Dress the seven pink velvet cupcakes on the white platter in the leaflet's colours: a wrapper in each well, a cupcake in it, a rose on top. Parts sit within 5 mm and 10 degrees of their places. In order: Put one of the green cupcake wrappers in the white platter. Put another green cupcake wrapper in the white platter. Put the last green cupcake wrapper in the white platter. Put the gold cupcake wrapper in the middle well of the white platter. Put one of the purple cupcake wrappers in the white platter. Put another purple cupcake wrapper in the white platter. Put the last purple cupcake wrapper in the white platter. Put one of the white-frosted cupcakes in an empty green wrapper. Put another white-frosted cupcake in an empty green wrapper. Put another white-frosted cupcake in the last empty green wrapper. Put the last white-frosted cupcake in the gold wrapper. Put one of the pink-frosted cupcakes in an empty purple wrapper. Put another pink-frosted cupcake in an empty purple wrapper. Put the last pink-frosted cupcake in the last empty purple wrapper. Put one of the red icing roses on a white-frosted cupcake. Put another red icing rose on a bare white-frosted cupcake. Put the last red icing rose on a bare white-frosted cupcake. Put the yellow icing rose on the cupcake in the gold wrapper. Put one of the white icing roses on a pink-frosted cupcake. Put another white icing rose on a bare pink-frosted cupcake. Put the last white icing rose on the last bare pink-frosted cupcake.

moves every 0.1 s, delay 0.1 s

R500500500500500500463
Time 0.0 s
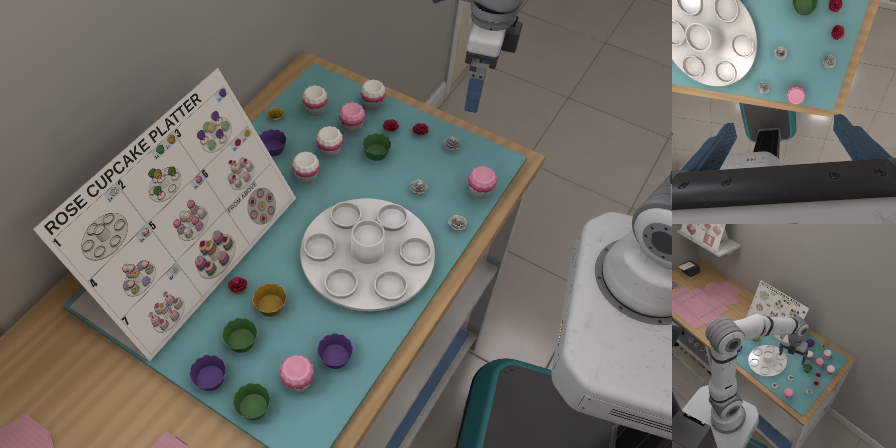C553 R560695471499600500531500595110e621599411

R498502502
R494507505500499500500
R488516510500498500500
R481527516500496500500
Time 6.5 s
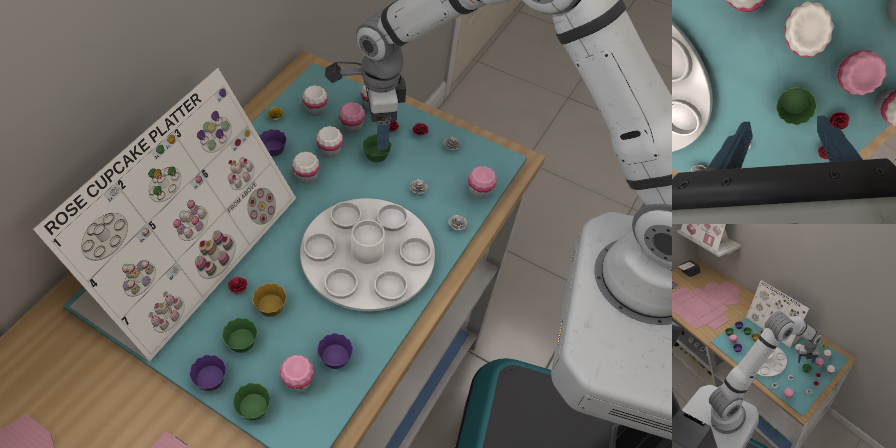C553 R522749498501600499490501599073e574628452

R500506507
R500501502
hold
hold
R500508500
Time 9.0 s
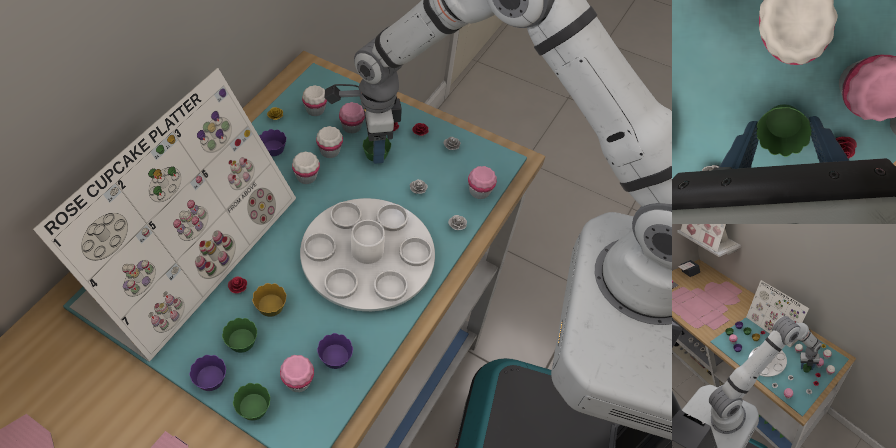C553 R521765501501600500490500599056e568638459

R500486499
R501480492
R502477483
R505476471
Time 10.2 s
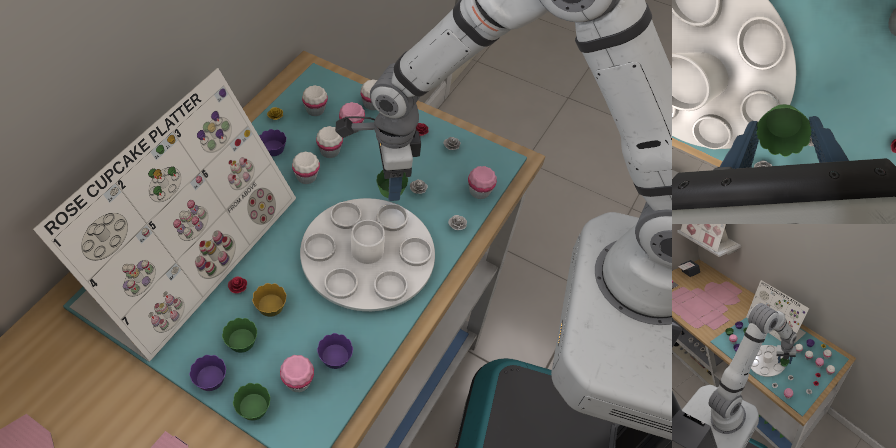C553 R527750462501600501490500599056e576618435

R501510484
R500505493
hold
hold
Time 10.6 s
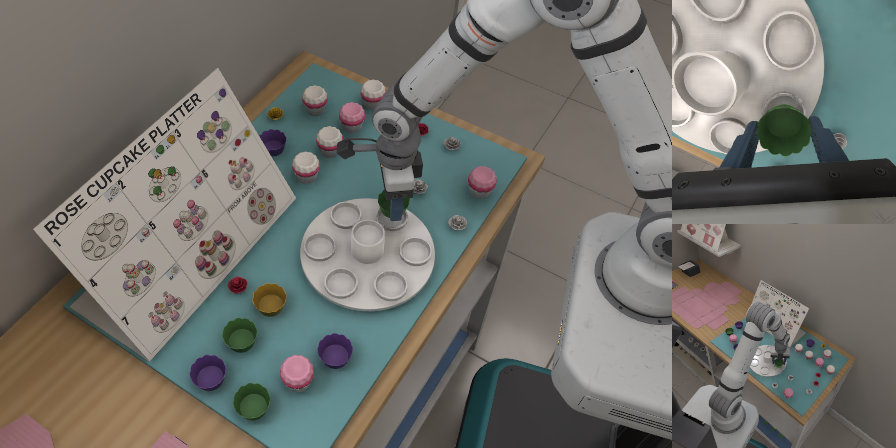C553 R527754456501600500490500599056e574618432

hold
R500506500
R500512500
R500514500
R500513500500500501500
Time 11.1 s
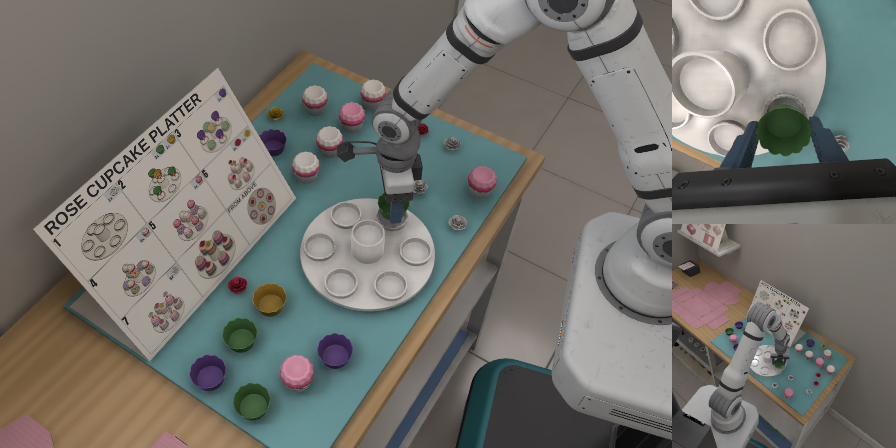C553 R527756456501600500490500599056e572620433

R500510500
R500507500
R500504500
R501502500500500500517
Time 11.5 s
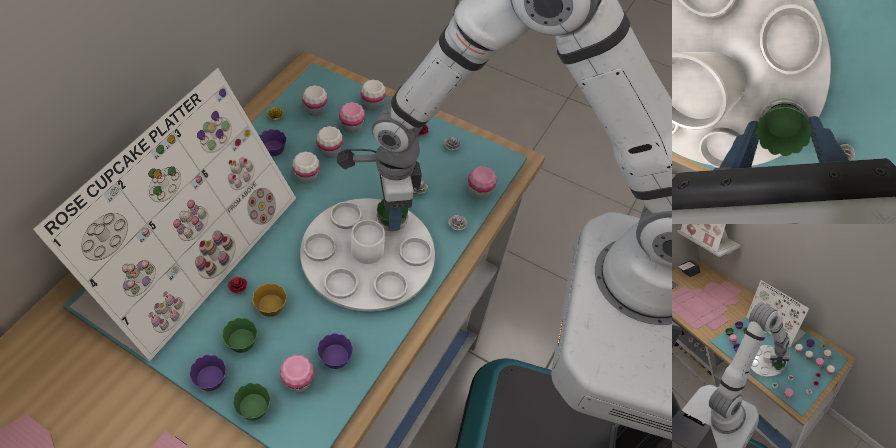C553 R527761456500600500490500599056e570622435

hold
hold
R500501500
hold
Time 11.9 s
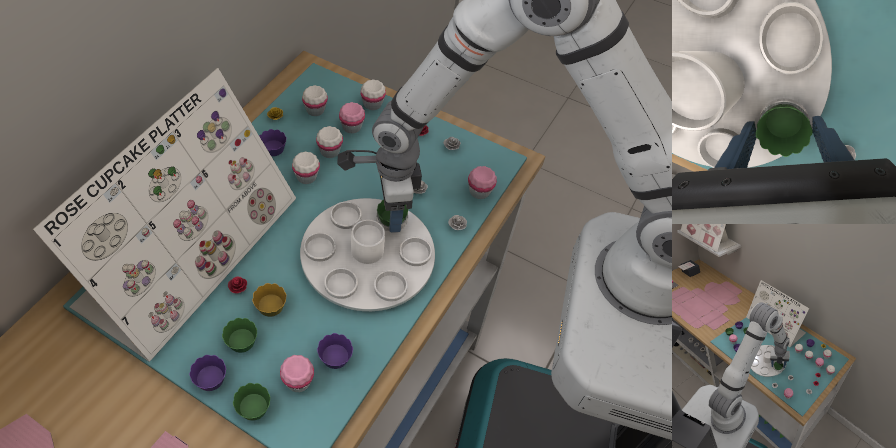C553 R527761456500600500490500599067e569623435

hold
hold
hold
R500493500
R500484500
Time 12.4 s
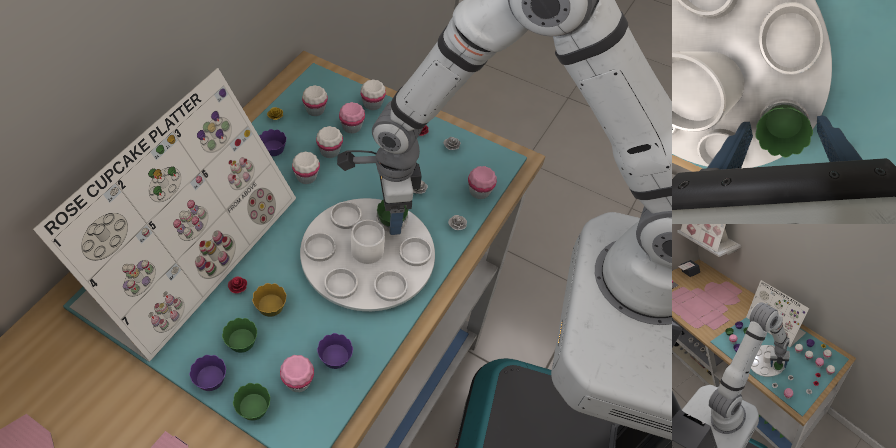C553 R527761456500600500490500599073e569623435

R498472497
R493463492
R485464483
R477471475
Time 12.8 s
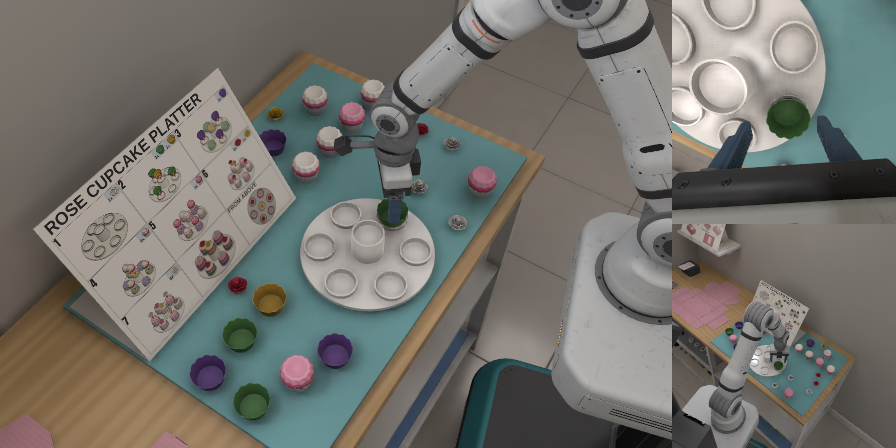C553 R525748453500600500490500599073e575617430

R470481469
R466490465
R464496463
R463500463500500500500
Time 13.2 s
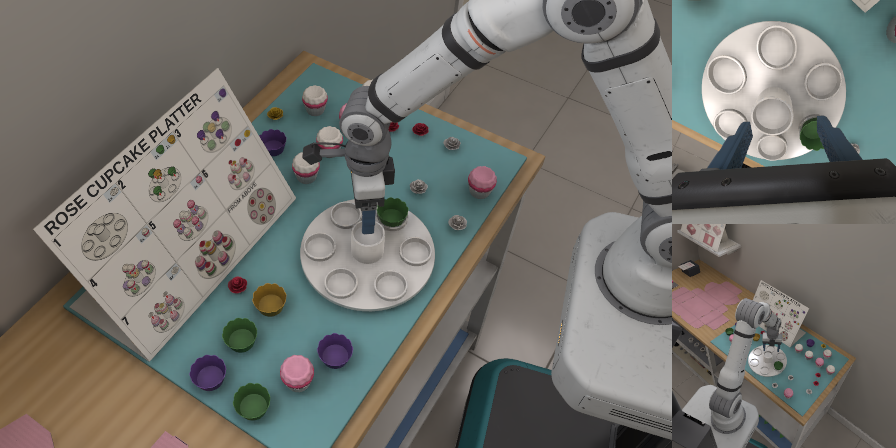C553 R512741439500600500490500599073e575615422

R462503464
R462505464
R462506465
R462506465
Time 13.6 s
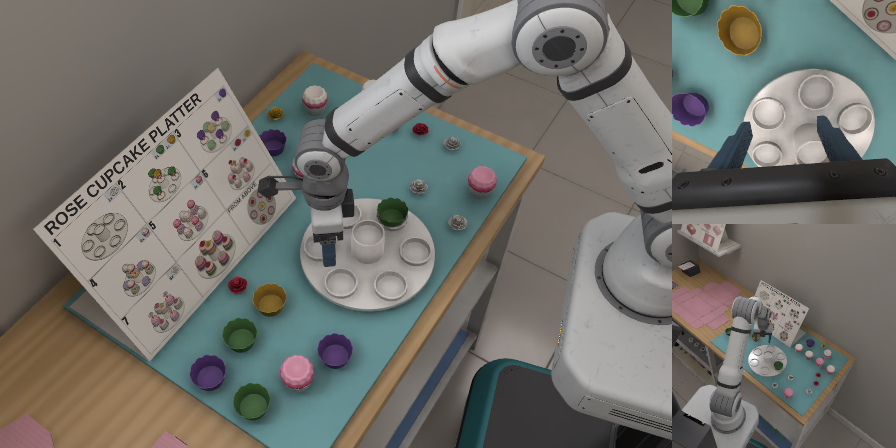C553 R496742423501600500490500599073e565621415

R461507466
R461509466
R461510466
R461510467
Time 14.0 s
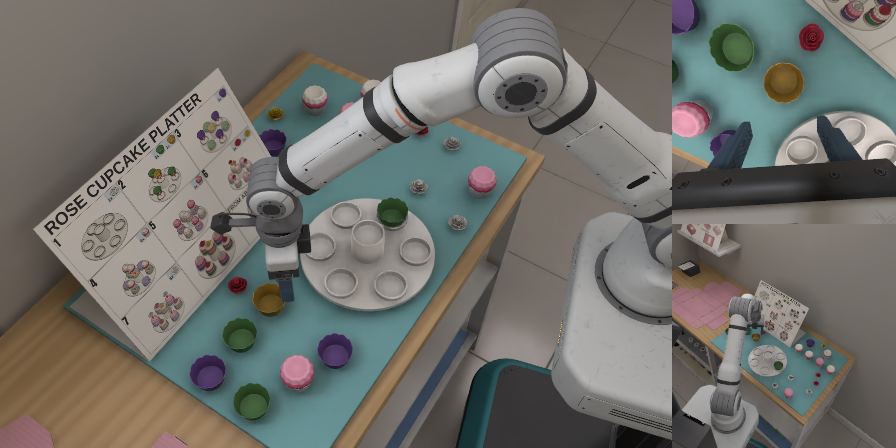C553 R479746408501600500490500599073e554630408

R463510469500500501500
R466511472
R475509479
R485507487
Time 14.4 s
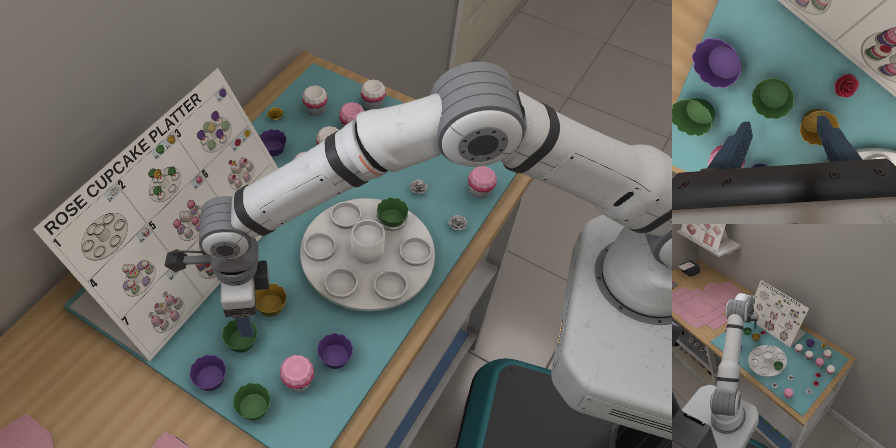C553 R464750395500600500490500599073e544643401

R493503495
R498501498
hold
hold
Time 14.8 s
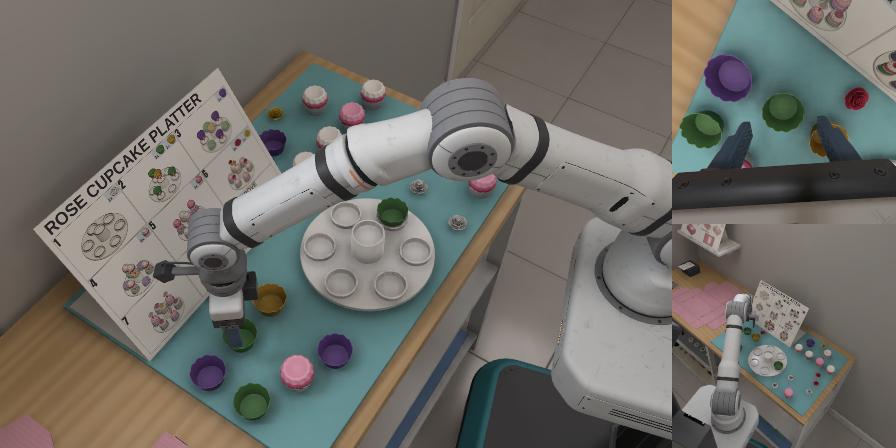C553 R461752393500600500490500599073e542647399

hold
hold
R501508500
R501516500
R501521500
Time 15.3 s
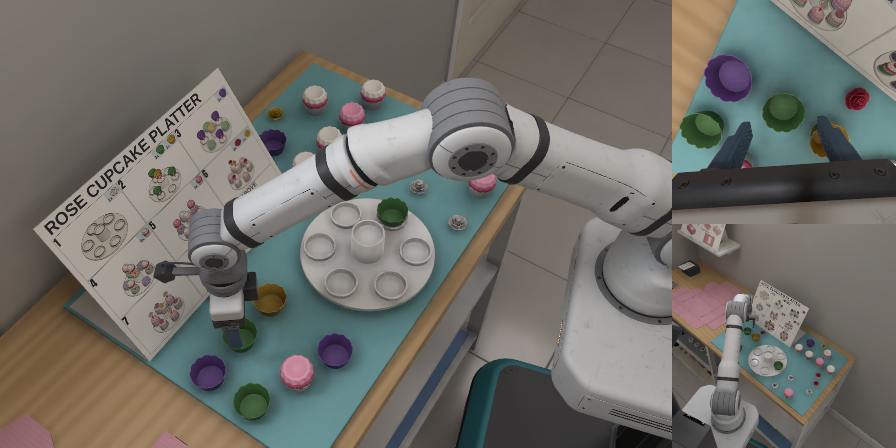C553 R461753393500600500490500599073e541648399

R501521500
R501519500
R500515499
R500510500
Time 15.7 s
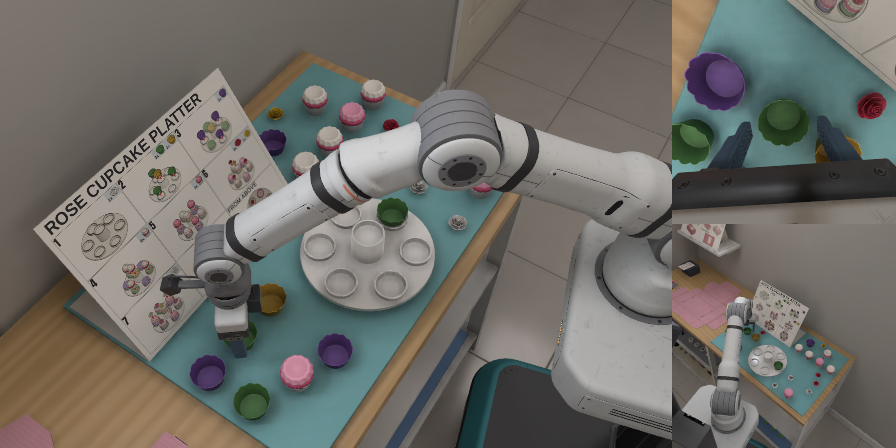C553 R462762393500600500490500599073e539652399

R500505500
hold
hold
R501500500500500500481
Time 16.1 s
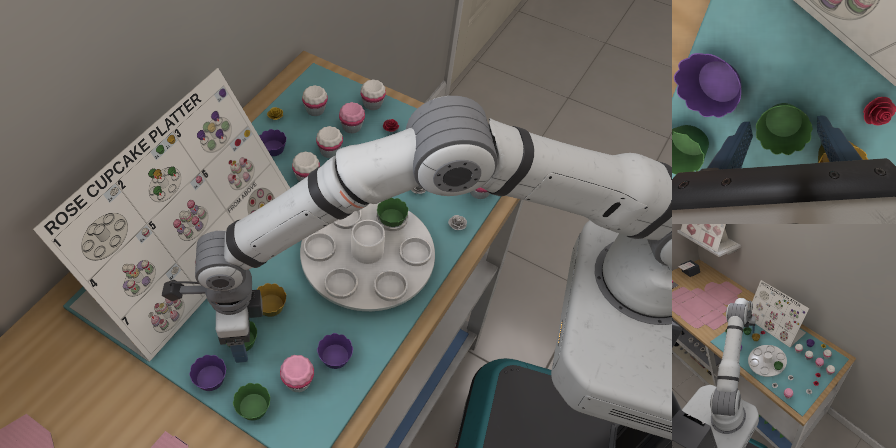C553 R461765392500600500490500599073e538654398

hold
R500499500
hold
hold
hold
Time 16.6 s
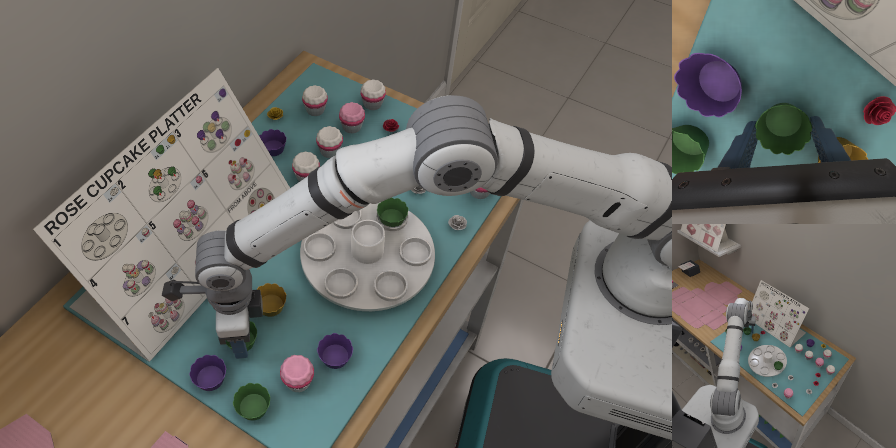C553 R462765392500600500490500599058e538654398

hold
R500500500500500500496
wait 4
R501493500
R501486501
R503476504
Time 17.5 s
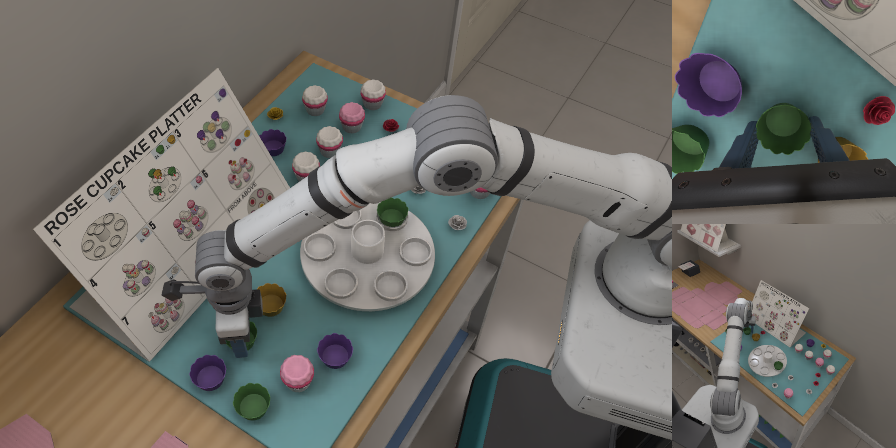C553 R462764392500600500490500599056e538653398

R508471509
R515472520
R521477531
R524483538
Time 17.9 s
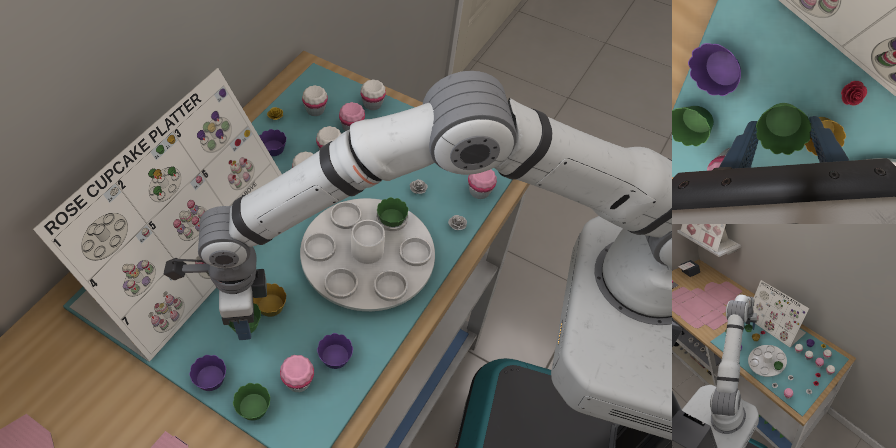C553 R465753397500600500490500599056e543644401

R527489541
R528494541
R529497541
R529501541
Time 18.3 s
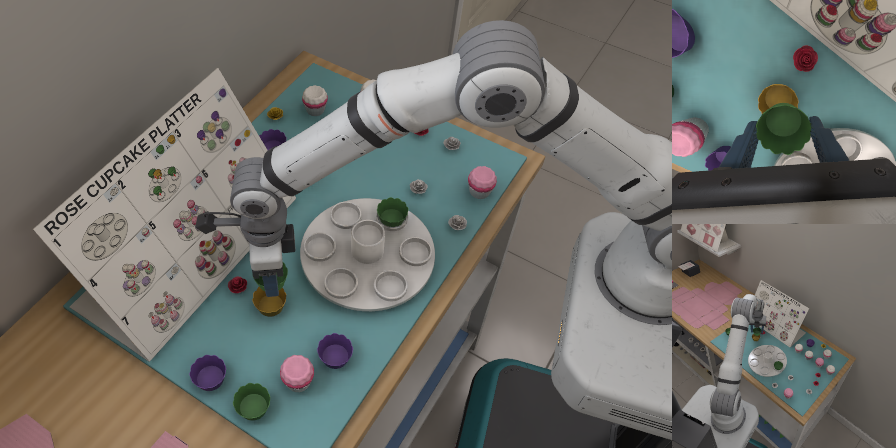C553 R476748414500600500490500599056e551634410

R530505540
R529509537
R527511532
R520511523
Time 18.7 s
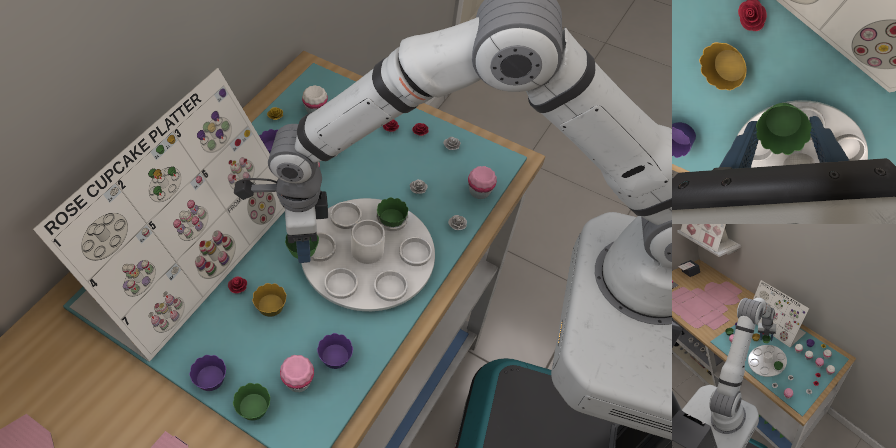C553 R488750432500600500490500599056e557629419

R512509513
R505505505
R501502501
hold
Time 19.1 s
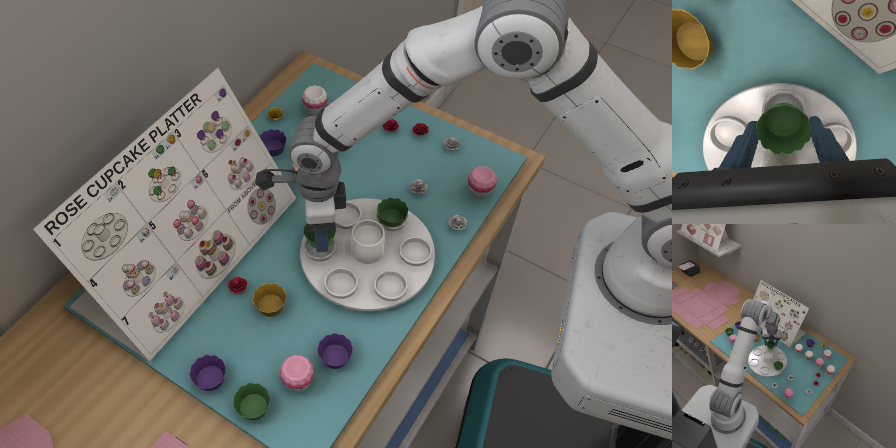C553 R494754438500600500490500599056e558629423

R500500500
R500501500
R500505500
R499510500
R499513500
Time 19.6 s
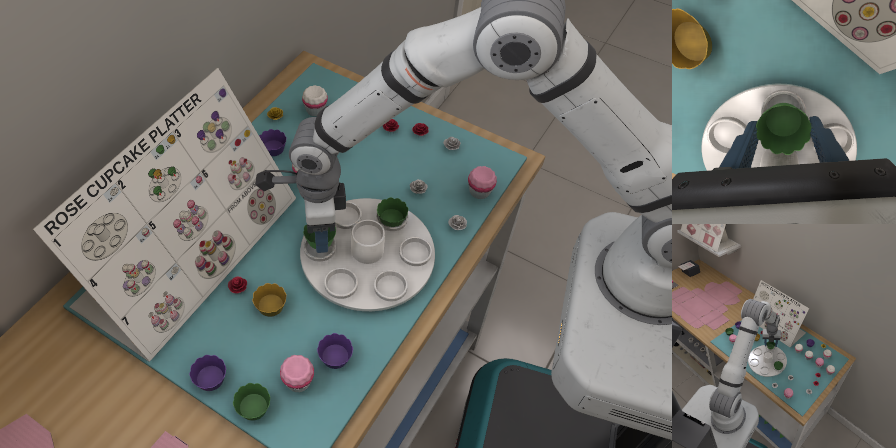C553 R494755439500600500490500599056e557629423

R499513499
R500510499
R500507500
hold
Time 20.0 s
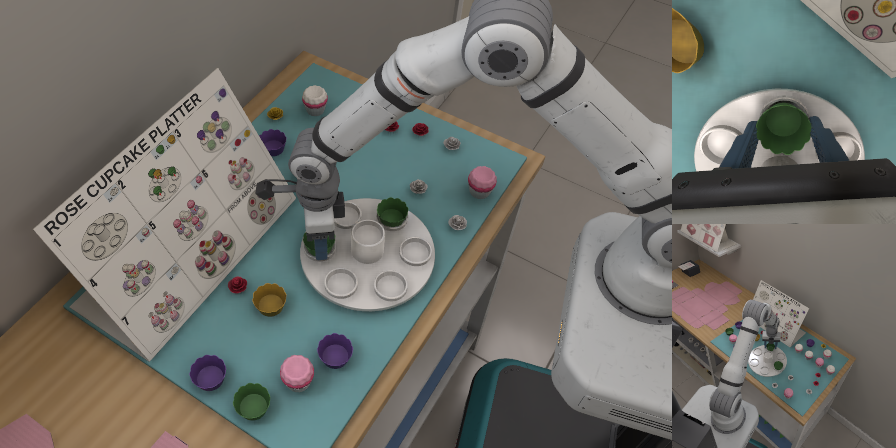C553 R494760438500600500490500599056e554633423

R500501500500500500517
hold
hold
hold
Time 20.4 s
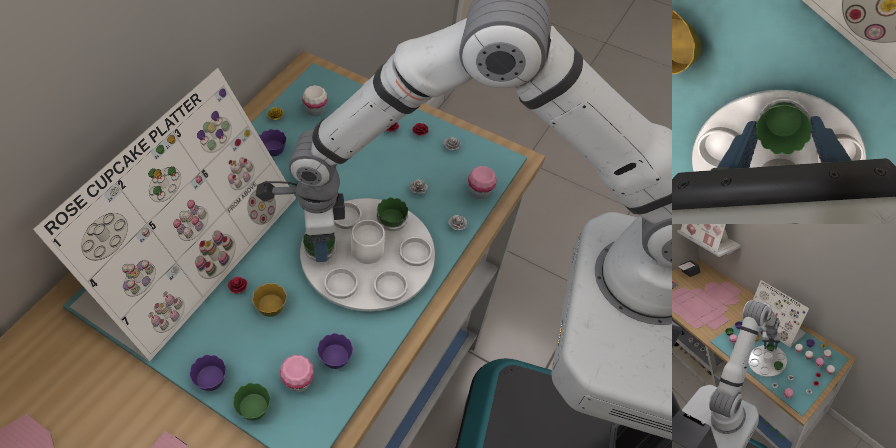C553 R494761438500600500490500599063e554633423

R501500500
hold
hold
hold
R500493500
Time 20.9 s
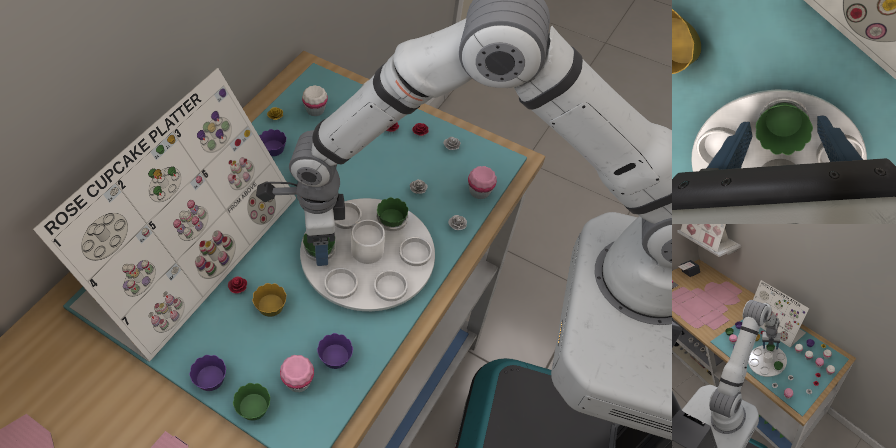C553 R494761438500600500490500599073e554633423

R500487499
R498484495
R496486489500500499500
R491487477500500498500
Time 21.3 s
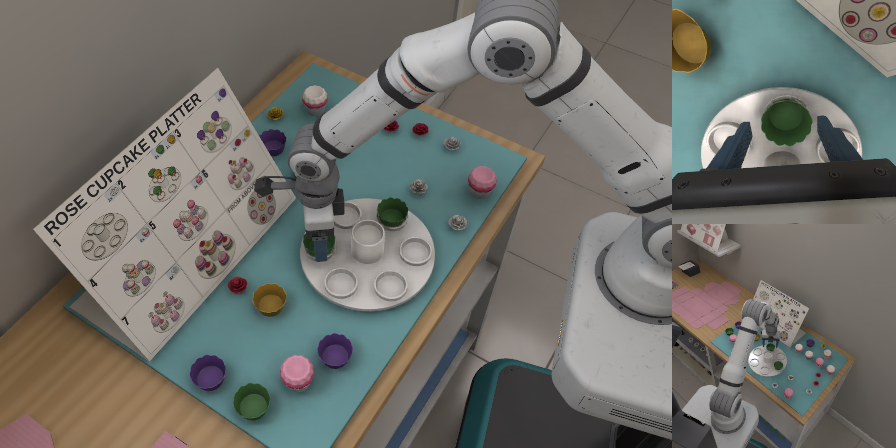C553 R493756437500600500490500599073e556631422

R486488465500501497500
R484489457500504496500
R484491454500506495500
R484491453500508495500
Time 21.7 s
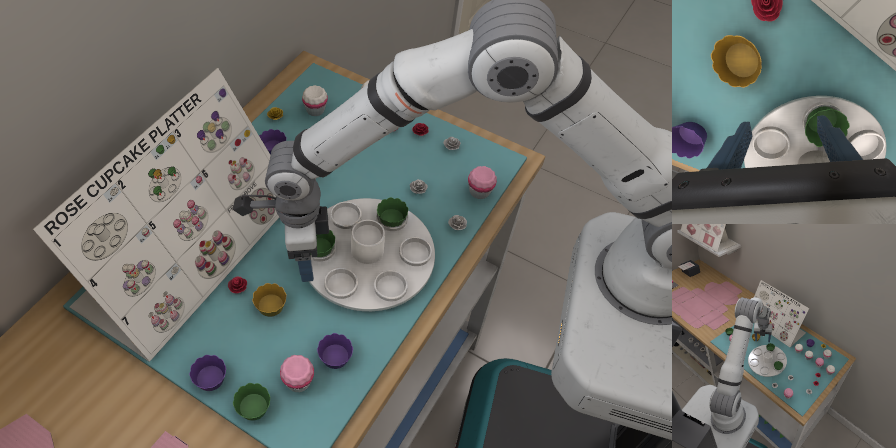C553 R488751421505600500494500600073e554631415

R484491453500509494500
R484491453500510494500
R485492453500511494500
R485493452499511495500
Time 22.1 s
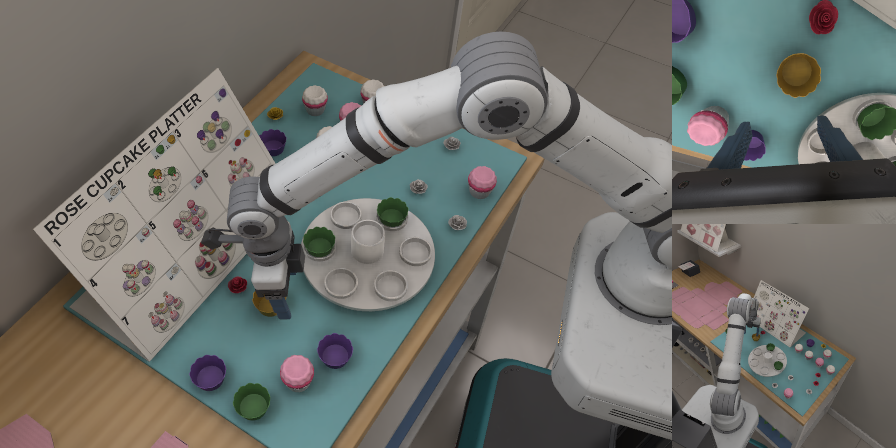C553 R481747401514599499508499600073e550635404

R485496451499511495500
R484501452498510495500
R482506453498509495500
R482510456499508496500
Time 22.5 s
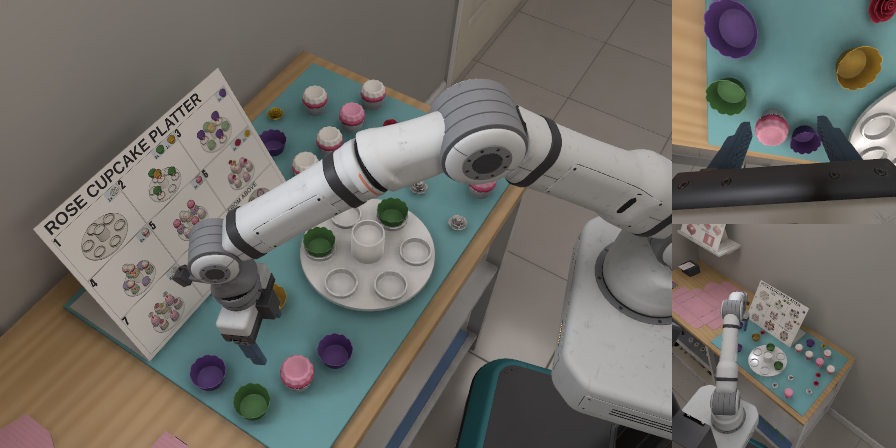C553 R474746379522598495523500597073e544644395

R484512460499506498500
R488510471499504499500
R493507483
R497504493499501500500
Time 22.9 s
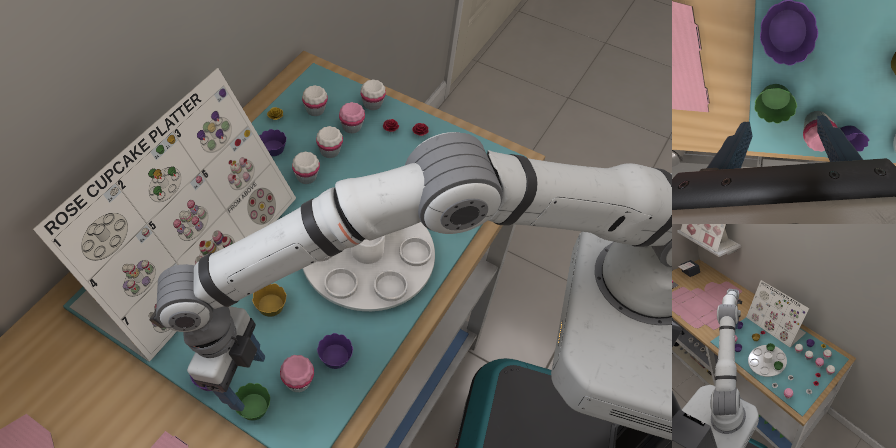C553 R468750365525597493531499595073e538657387

hold
R500499500
hold
hold
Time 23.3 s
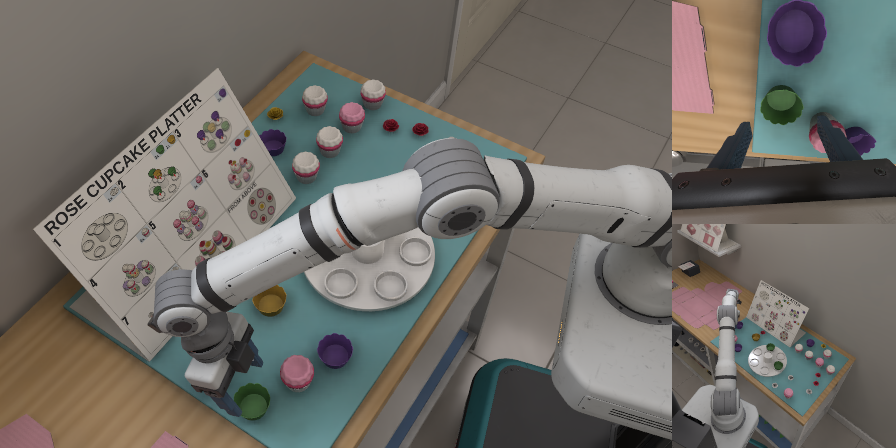C553 R468751363525596492531500595073e537659386

hold
R502507499
R504516498
R504521497
R503522498
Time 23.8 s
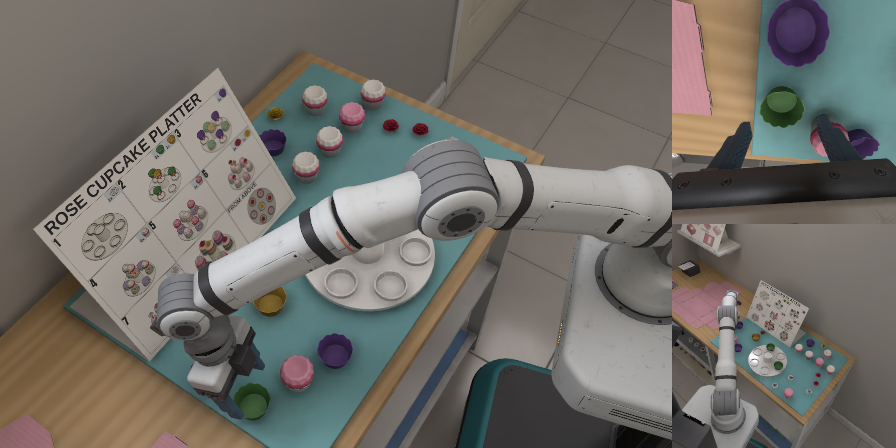C553 R469754363525597492531500595073e537660386

R502520499
R501515500
R501509500
R501505500
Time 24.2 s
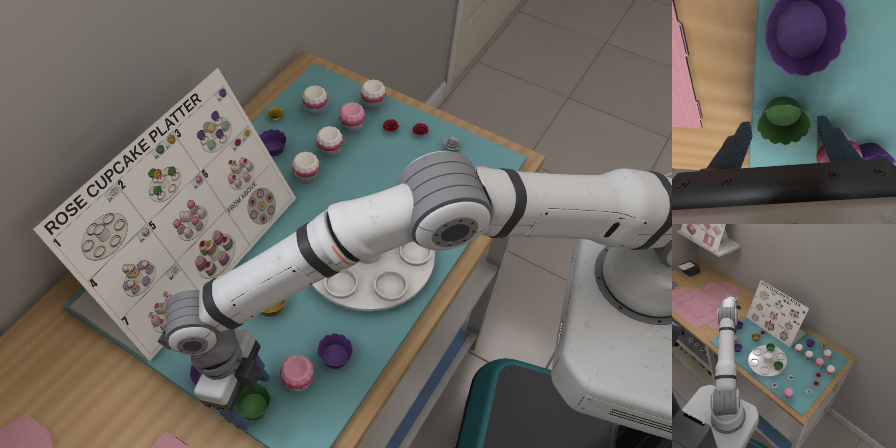C553 R469763362525596492531500595073e536664385

R500502500
hold
hold
R500499500500500500481
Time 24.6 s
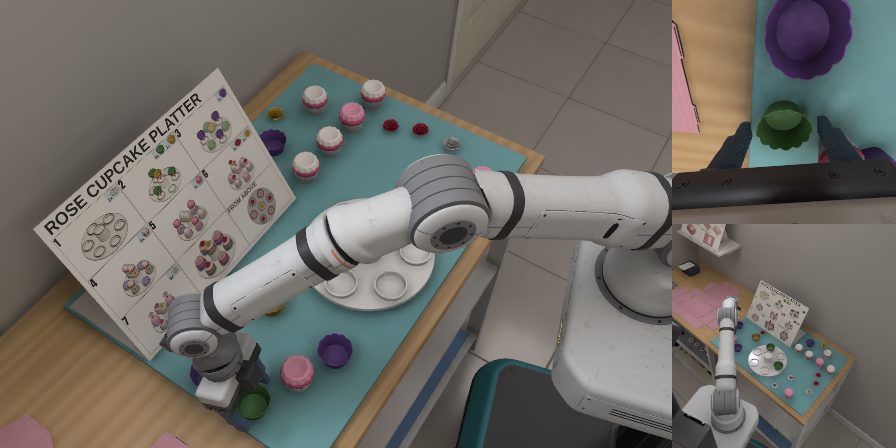C553 R469764362525596492531500595073e535665385

hold
hold
hold
hold
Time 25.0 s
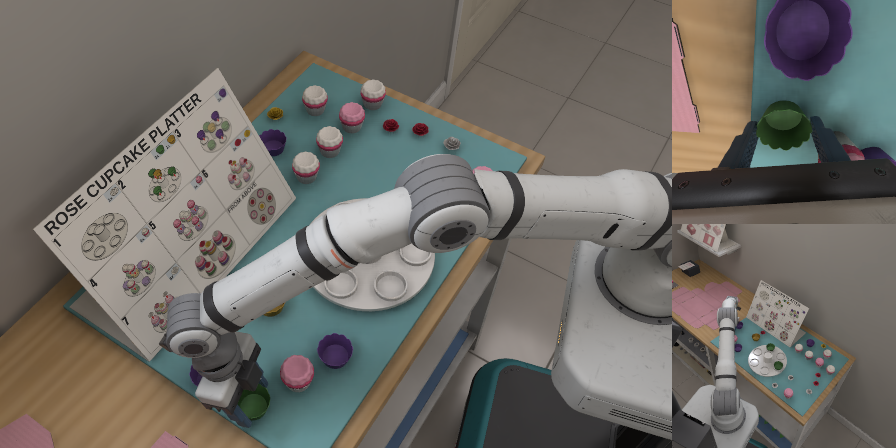C553 R469764362525596492531500595057e535665385

R501500500500500500496
hold
hold
R500500500
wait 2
R500492500
R500483501
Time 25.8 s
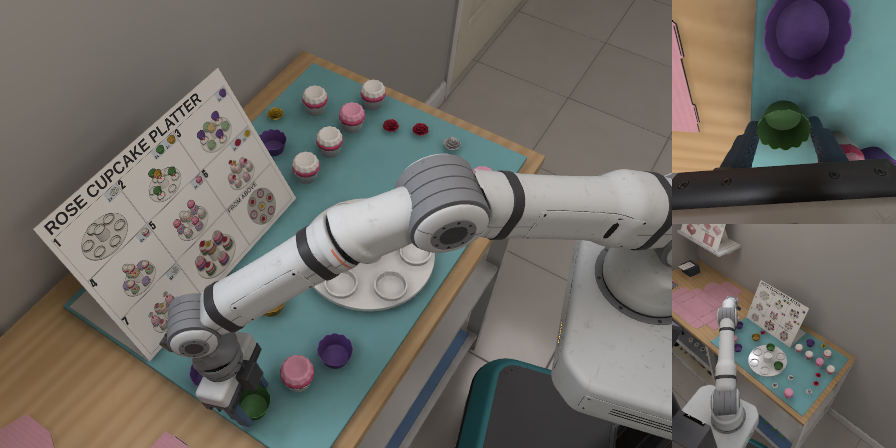C553 R470764362525596492531500595056e535665385

R501470505
R503462510
R509462519
R516470528
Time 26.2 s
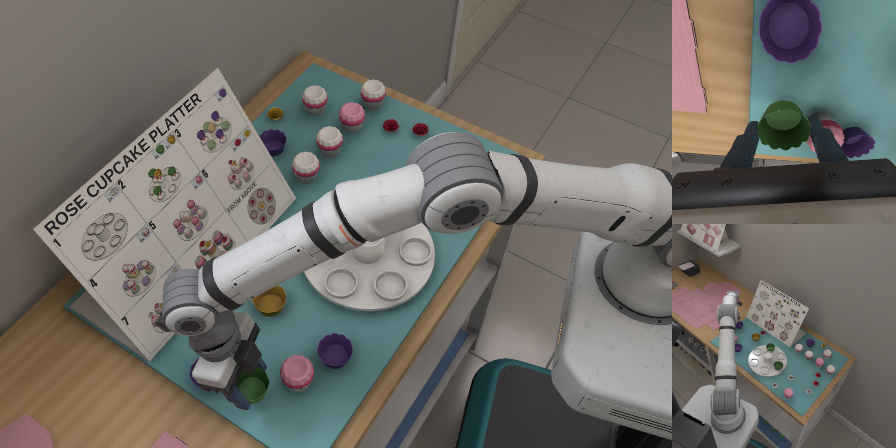C553 R470751365525597492531500595056e538657387

R525481534
R534489536
R539496535
R541500533
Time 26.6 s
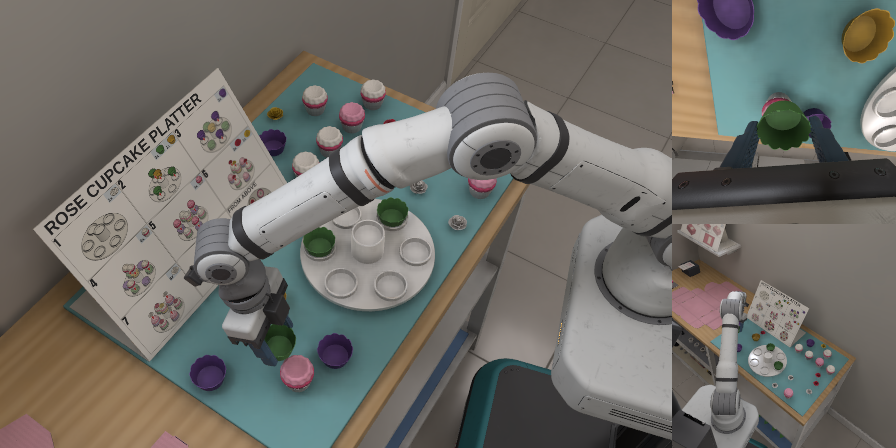C553 R482743380524597491531501595056e546641394

R542504532
R543505531
R543506531
R542507531
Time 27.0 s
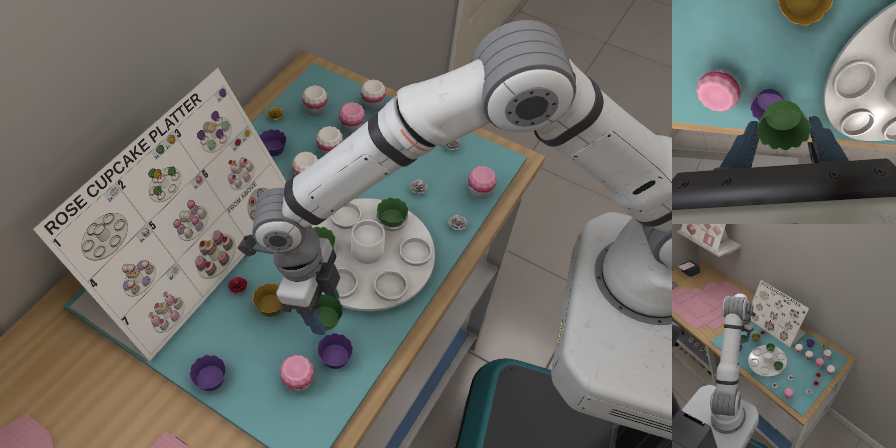C553 R500745394524597491531500595056e555629401

R541508532
R540509532
R538510532
R534510531
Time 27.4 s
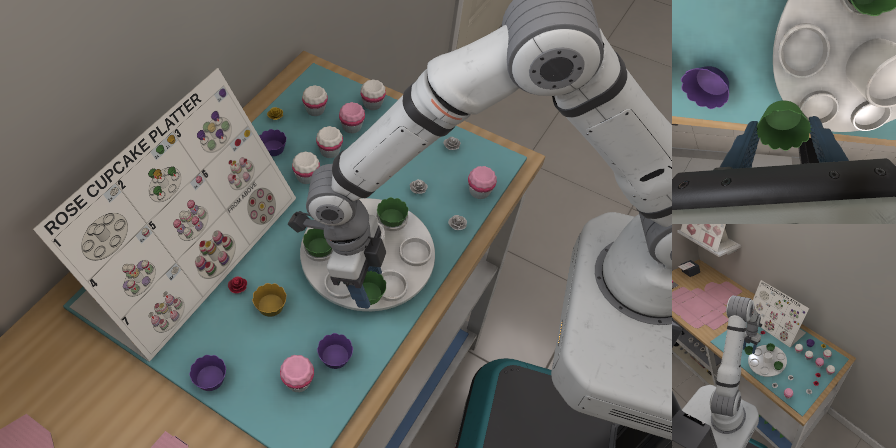C553 R518749408524597492532500595056e563622409

R524509524
R514507514
R506504506
hold
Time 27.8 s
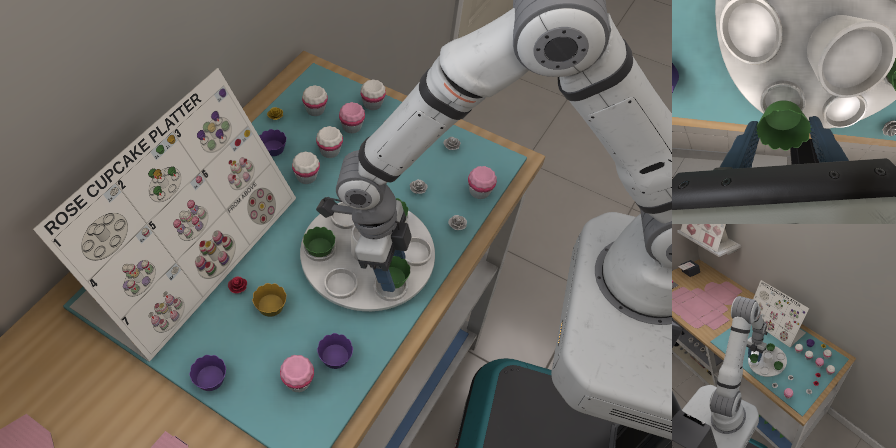C553 R527753417525597492532500595056e565621414

hold
hold
R498506500
R497511500
R498514500
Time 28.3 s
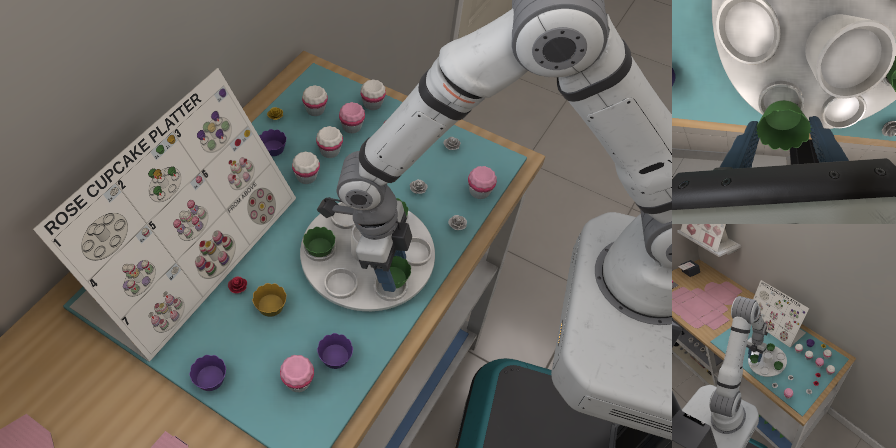C553 R527754417525597492532500595056e564621415

R499513499
R500510499
R500507500
R501504500
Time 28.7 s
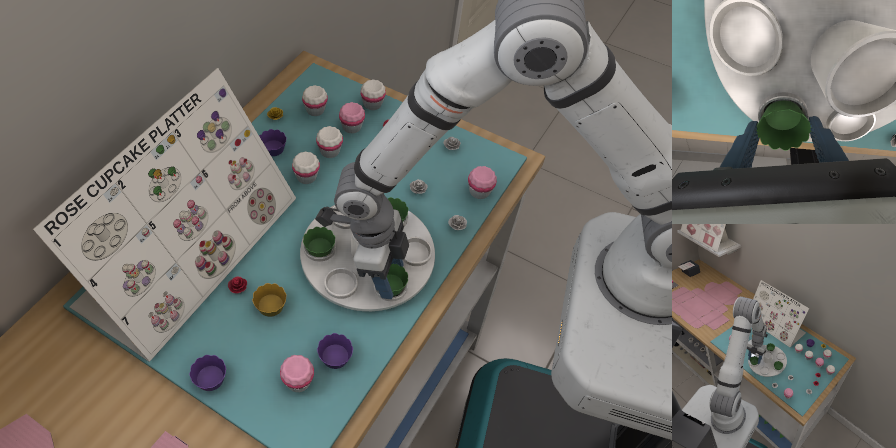C553 R526760417525597492532500595056e561625415

R500502500500500500517
R500501500
hold
hold
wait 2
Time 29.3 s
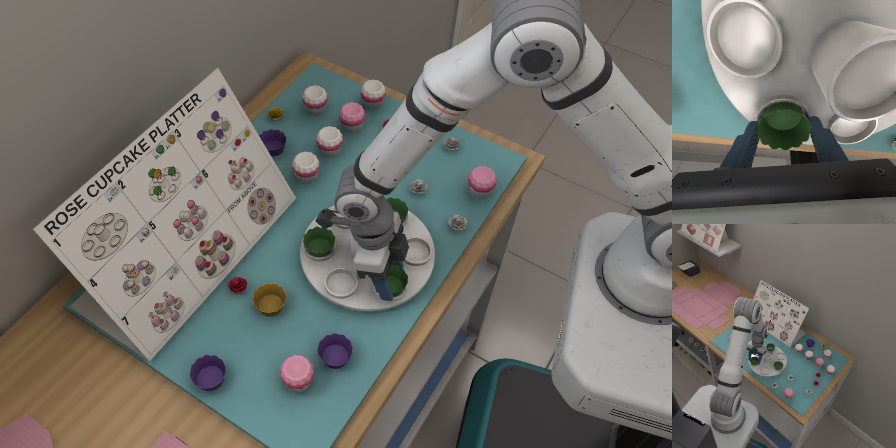C553 R526761417525597492532500595056e560625415

hold
hold
hold
hold
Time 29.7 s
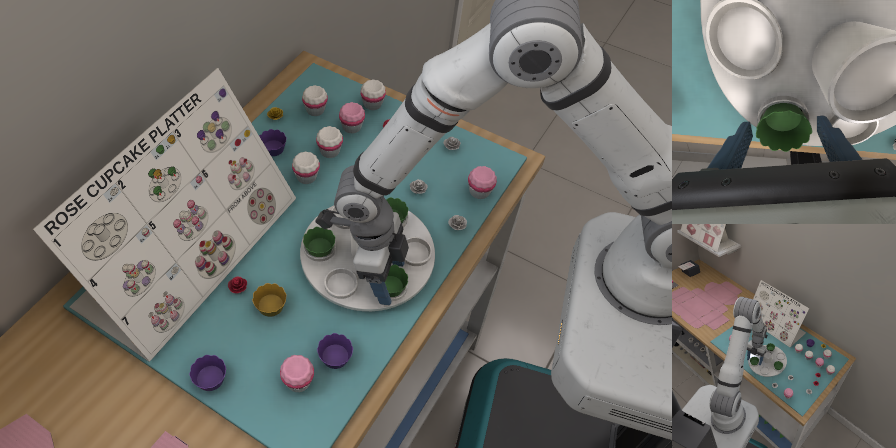C553 R526761417525597492532500595073e560625415

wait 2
R500492500
R499484500
R493475498500500501500
R484471497500500503500
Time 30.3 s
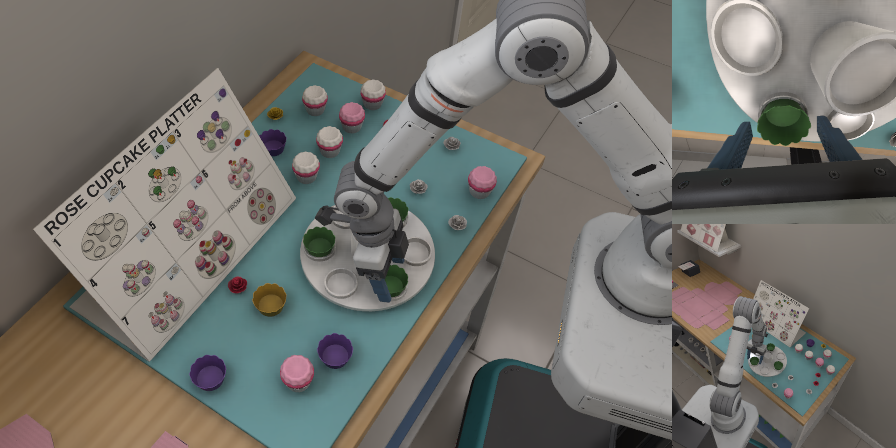C553 R526758417525597492532500595073e562623415

R469473495501500504500
R456479493502500506500
R447491494503500507500
R445500495503500508500
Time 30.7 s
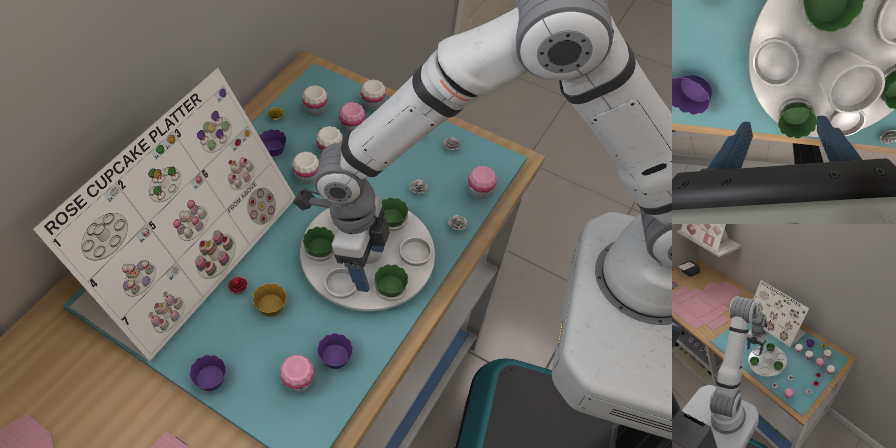C553 R513746415518598494531500595073e565621412

R444506495503500509500
R445509494503500509500
R447510493502500508500
R451510494502500507500
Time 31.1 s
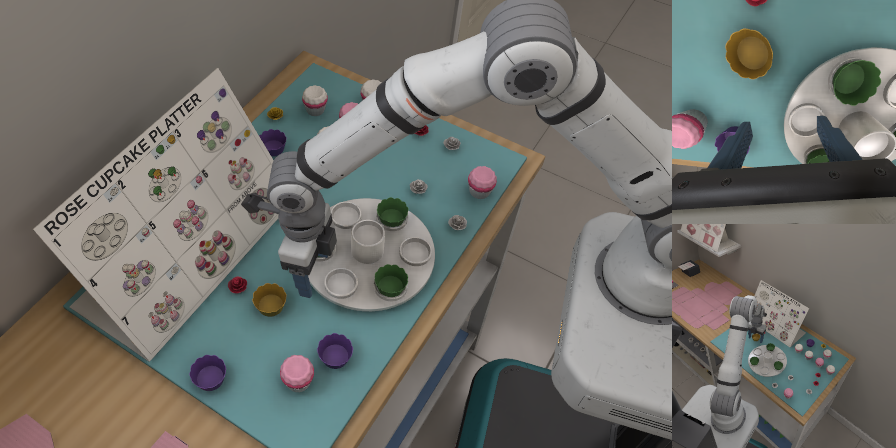C553 R490748412507600498531500595073e556629410

R464509496
R478508497501500503500
R490504498
hold
